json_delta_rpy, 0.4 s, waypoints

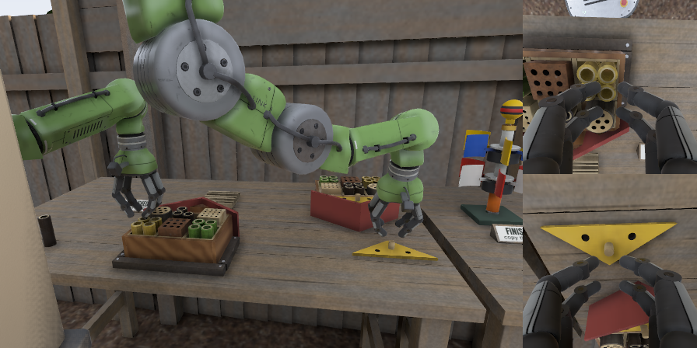R 387 -620 57, 27 -5 -96, 22 98 1, 25, tips 19 -21 147, 18 20 147, -18 20 146, -18 -20 147. L 426 -24 114, 1 1 -100, 22 98 1, 20, tips 19 17 147, 18 -19 147, -18 -17 146, -18 17 147. Base. Camera -292 -278 404, 96 -5 -29, -6 -100 -2

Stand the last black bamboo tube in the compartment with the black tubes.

{"right": {"position": {"x": -0.2, "y": 0.1, "z": 0.3}, "grip": 0.19, "thumb": {"thumb_x": 0.0, "thumb_y": 0.5, "thumb_z": 0.0}, "index": {"index_x": 0.0, "index_y": 0.1, "index_z": 0.0}, "middle": {"middle_x": 0.0, "middle_y": 0.1, "middle_z": -0.1}, "ring": {"ring_x": 0.0, "ring_y": -0.1, "ring_z": -0.1}}, "left": {"position": {"x": 33.5, "y": 150.6, "z": 4.4}, "rotation": {"roll": -0.3, "pitch": 0.2, "yaw": -0.4}, "grip": 0.18, "thumb": {"thumb_x": 0.0, "thumb_y": 2.4, "thumb_z": -0.8}, "middle": {"middle_x": 0.0, "middle_y": -2.5, "middle_z": 0.0}, "ring": {"ring_x": 0.0, "ring_y": 2.5, "ring_z": 0.0}}, "base": {"forward": 0.3, "left": 0.1, "turn_left": 0.0}}
